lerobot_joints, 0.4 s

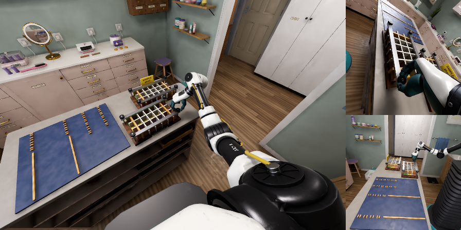R joints 39 23 71 56 -97 -64, 552 -314 100, 1 2 -100, 42 91 2, 21, tips 16 30 124, 23 65 125, 6 67 125, -10 40 63, -21 40 57. Torso joints 433. Base. Head -26 48. Camera 65 -40 674, 60 -29 -75, -44 -90 0
{"j1.pos": 38.9, "j2.pos": 23.5, "j3.pos": 71.0, "j4.pos": 55.8, "j5.pos": -96.7, "j6.pos": -64.1, "grip.pos": 21, "thumb_x.pos": 15.6, "thumb_y.pos": 30.2, "thumb_z.pos": 123.8, "index_x.pos": 23.2, "index_y.pos": 65.2, "index_z.pos": 124.5, "middle_x.pos": 6.4, "middle_y.pos": 66.5, "middle_z.pos": 125.0, "ring_x.pos": -10.0, "ring_y.pos": 40.4, "ring_z.pos": 63.3, "little_x.pos": -20.9, "little_y.pos": 39.5, "little_z.pos": 56.9, "t1.pos": 432.7, "forward.pos": 0.0, "left.pos": 0.0, "turn_left.pos": 0.0, "pan.pos": -25.9, "tilt.pos": 48.0}

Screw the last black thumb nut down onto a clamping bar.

{"j1.pos": 28.0, "j2.pos": 23.2, "j3.pos": 87.6, "j4.pos": 44.9, "j5.pos": -84.3, "j6.pos": -34.4, "grip.pos": 6, "thumb_x.pos": 16.6, "thumb_y.pos": 48.1, "thumb_z.pos": 117.9, "index_x.pos": 22.2, "index_y.pos": 56.7, "index_z.pos": 122.6, "middle_x.pos": 6.3, "middle_y.pos": 55.6, "middle_z.pos": 121.1, "ring_x.pos": -10.0, "ring_y.pos": 40.4, "ring_z.pos": 59.8, "little_x.pos": -20.9, "little_y.pos": 39.5, "little_z.pos": 54.4, "t1.pos": 432.7, "forward.pos": 0.0, "left.pos": 0.0, "turn_left.pos": 0.0, "pan.pos": -25.9, "tilt.pos": 48.0}
